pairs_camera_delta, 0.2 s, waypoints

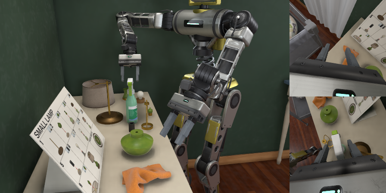R -73 -87 1196, 1 97 -22, -100 1 3, 60. L 76 113 690, -52 85 -14, -62 -26 74, 50. Base. Camera 570, -2 -94 -34

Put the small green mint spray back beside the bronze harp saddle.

R: position x=+1 y=+21 z=+6 rotation rx=-0.1 ry=+0.4 rz=+0.1 | L: position x=+0 y=+0 z=+0 rotation rx=+0.1 ry=+0.7 rz=-0.2 | base forward=+0 left=+0 turn_left=+0.0
